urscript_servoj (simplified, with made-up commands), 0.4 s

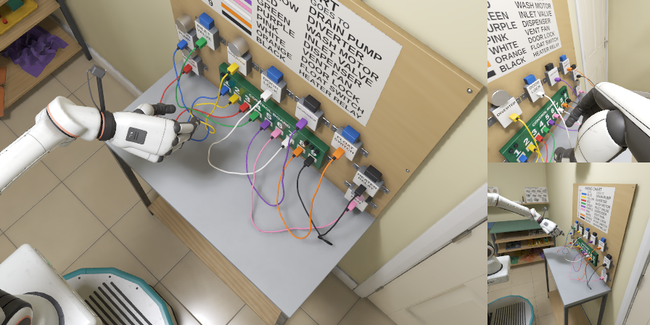R joints -20 -3 121 126 -54 -10, 661 53 291, 69 15 -71, 23 -97 1, 26, tips 21 33 177, 22 100 179, 9 62 105, -14 57 94, -30 55 85. Torso joints 493. Base. Camera 362 -459 1368, 27 27 -92, 69 -72 -1
servoj([-0.3517, -0.0480, 2.1053, 2.2017, -0.9422, -0.1676])
rq_move(206)
set_thumb([0.021, 0.033, 0.177])
set_index([0.022, 0.100, 0.179])
set_middle([0.009, 0.062, 0.105])
set_ring([-0.014, 0.057, 0.094])
set_little([-0.030, 0.055, 0.085])
set_torso([0.493])
set_base([0.000, 0.000, 0.0000])

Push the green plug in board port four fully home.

servoj([-0.4243, -0.0128, 2.0883, 2.1962, -0.9599, -0.1229])
set_little([-0.030, 0.055, 0.084])
set_base([0.000, 0.000, 0.0001])
